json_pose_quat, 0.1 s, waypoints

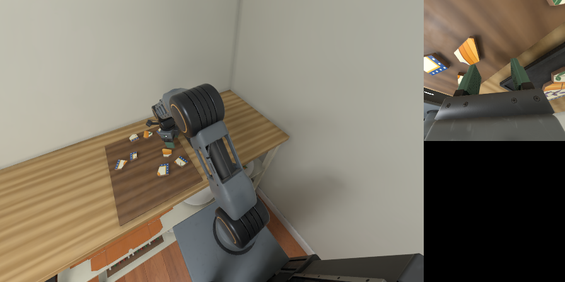R 537 50 61, 0 -1 -100, 82 -58 0, 59. Base. Camera 6 128 646, 56 -33 -76, -51 -86 0
{"arm": {"position": [0.537, 0.050, 0.061], "rotation": [0.003, 0.889, 0.459, -0.001], "gripper": 0.059}, "base": [0.000, 0.000, 0.000]}

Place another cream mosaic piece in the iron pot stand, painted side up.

{"arm": {"position": [0.510, 0.100, 0.053], "rotation": [-0.001, 0.911, 0.412, -0.003]}}
